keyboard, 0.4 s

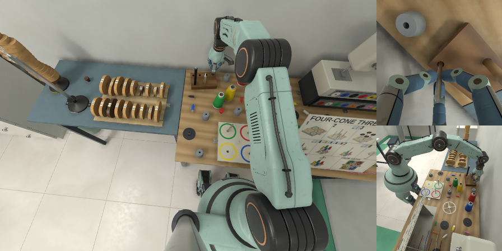R 151 659 618, 1 100 7, -96 2 -27, 8, tips 0 -12 146, 11 6 146, -10 6 146. Base. Camera 740, 0 93 36, 100 0 0

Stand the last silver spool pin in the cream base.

> x8 thumb 0 4 0 index -4 -2 0 middle 4 -3 0
